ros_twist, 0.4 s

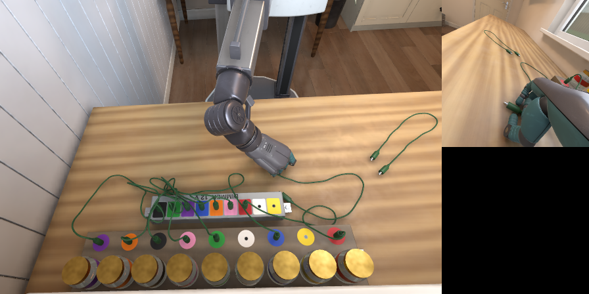R 672 57 -4, -22 8 -97, 33 94 0, 6, tips 17 29 104, 18 66 105, 6 36 87, -8 32 78, -18 32 70. Base. Camera 1026 -17 582, -55 -11 -83, -12 99 -5

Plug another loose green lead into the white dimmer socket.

twist: {linear: {x: 0.000, y: 0.000, z: 0.000}, angular: {x: 0.00, y: 0.00, z: 0.00}}
gripper: {position: 0.000}
thumb: {thumb_x: 0.000, thumb_y: 0.009, thumb_z: 0.000}
index: {index_x: 0.003, index_y: -0.016, index_z: -0.003}
middle: {middle_x: 0.000, middle_y: 0.000, middle_z: 0.000}
ring: {ring_x: 0.000, ring_y: 0.000, ring_z: 0.000}
little: {little_x: 0.000, little_y: 0.000, little_z: 0.000}
cmd_vel: {linear: {x: 0.000, y: 0.000}, angular: {z: 0.000}}
